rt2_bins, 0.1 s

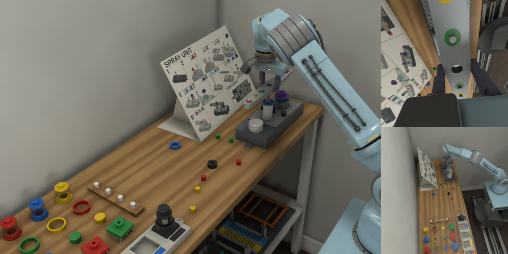R 577 -302 175, 2 -1 -100, -100 0 -2, 43. Base. Camera -19 835 807, 53 -66 -53, -79 -61 -4

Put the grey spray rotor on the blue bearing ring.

0 128 128 122 128 128 128 136 128 128 128
